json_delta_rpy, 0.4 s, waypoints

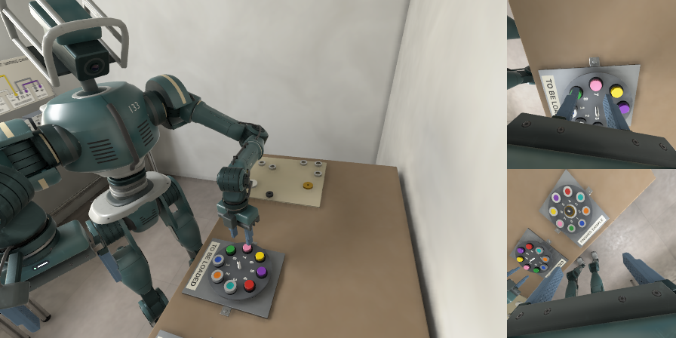R 476 -272 1165, 0 0 -100, -18 -98 0, 110. L 459 98 953, 1 -1 -100, 99 11 0, 45. Base. Camera 866 -233 1542, -58 59 -56, 75 66 -9

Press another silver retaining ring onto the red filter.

{"right": {"position": {"x": -0.3, "y": 0.0, "z": -0.1}, "rotation": {"roll": -0.1, "pitch": 0.0, "yaw": 0.0}}, "left": {"position": {"x": -71.3, "y": 136.4, "z": -1.4}, "rotation": {"roll": 0.1, "pitch": 0.4, "yaw": 0.0}}, "base": {"forward": 0.0, "left": 0.1, "turn_left": 0.0}}
